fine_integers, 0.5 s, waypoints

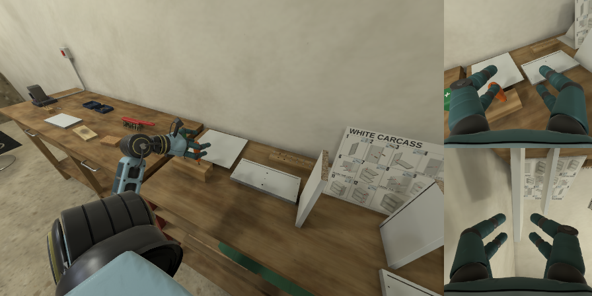R 415 -347 190, 98 19 0, -19 98 0, 38, tips 19 -27 131, 19 27 131, -19 27 131, -19 -27 131. L 389 483 251, 91 -1 -41, -7 -99 -13, 65, tips 19 41 131, 19 -41 131, -19 -40 131, -19 41 131. Base. Head 47 39. Camera 109 63 622, 54 57 -62, 73 -69 0
41482,-34727,18969,-1515,15658,1496,3777,1855,-2681,13119,1857,2716,13073,-1857,2730,13118,-1857,-2701,13095,38866,48301,25101,-25745,1921,-16650,6537,1857,4102,13114,1857,-4055,13094,-1857,-4047,13112,-1857,4100,13140,0,0,0,8138,6720

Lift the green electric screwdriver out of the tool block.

41507,-34724,18965,-1509,15666,1490,3819,1855,-2676,13123,1857,2693,13149,-1857,2786,13123,-1857,-2691,13089,31128,61052,18865,-23045,-2062,-19421,6578,1857,4123,13114,1857,-4088,13094,-1857,-4079,13112,-1857,4135,13139,-6,-12,-1,8125,6723
